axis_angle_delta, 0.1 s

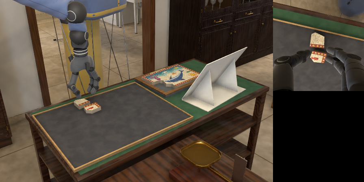R 533 -684 88, -1 0 -100, 19 98 0, 47, tips 0 -35 176, 15 34 178, -15 34 178. Camera 1422 -1536 710, -51 73 -46, 82 57 -2

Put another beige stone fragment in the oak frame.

position: -0.1 -0.4 0.1; rotation: -0.90 0.08 0.42 0.4; gripper: 4.6; thumb: 0.0 0.0 0.0; index: 0.0 0.0 0.0; middle: 0.0 0.0 0.0
